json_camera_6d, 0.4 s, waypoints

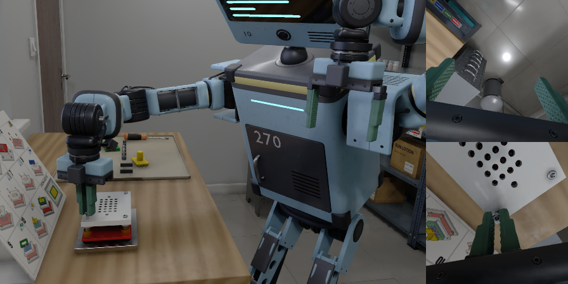R -285 152 897, -4 96 27, 97 10 -22, 9. L 232 -26 723, -5 96 26, 70 22 -68, 110. Base. Camera 491, 5 -96 -26
{"right": {"position": [-0.285, 0.152, 0.897], "rotation": [0.244, -0.252, 0.936, 0.969, 0.105, -0.225], "gripper": 0.009}, "left": {"position": [0.232, -0.026, 0.723], "rotation": [0.717, -0.152, 0.681, 0.696, 0.220, -0.684], "gripper": 0.110}, "base": [0.000, 0.000, 0.000]}

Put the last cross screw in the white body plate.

{"right": {"position": [-0.285, 0.161, 0.899], "rotation": [0.246, -0.251, 0.936, 0.968, 0.106, -0.226], "gripper": 0.000}, "left": {"position": [0.232, -0.027, 0.723], "rotation": [0.717, -0.151, 0.681, 0.696, 0.220, -0.684], "gripper": 0.110}, "base": [0.000, 0.000, 0.000]}
